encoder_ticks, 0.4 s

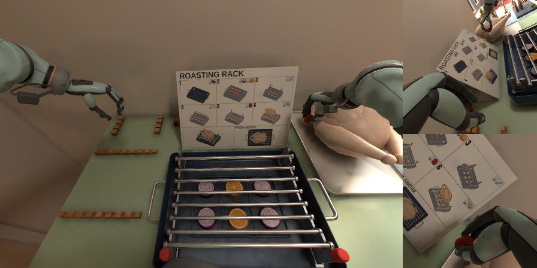R joints 68 51 -36 90 84 -88 48, 639 -191 165, 1 0 -100, 93 36 1, 14, tips 13 25 105, 18 52 105, 4 52 105. L joints -9 99 31 108 145 -72 -2, 438 365 253, -5 -19 -98, -77 63 -8, 18, tips 13 -24 105, 18 -54 105, 4 -54 106. Torso joints 179. Base. Head 16 37. Camera 185 25 533, 63 22 -75, 27 -96 -6
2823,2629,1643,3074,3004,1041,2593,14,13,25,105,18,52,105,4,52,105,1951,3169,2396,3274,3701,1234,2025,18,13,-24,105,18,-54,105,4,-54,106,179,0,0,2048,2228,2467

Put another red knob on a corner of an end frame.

2792,2676,1627,3294,3051,991,2715,0,13,35,102,18,46,104,4,48,104,1951,3170,2395,3273,3700,1235,2025,18,13,-24,105,18,-53,105,4,-54,106,179,0,0,2048,2227,2467
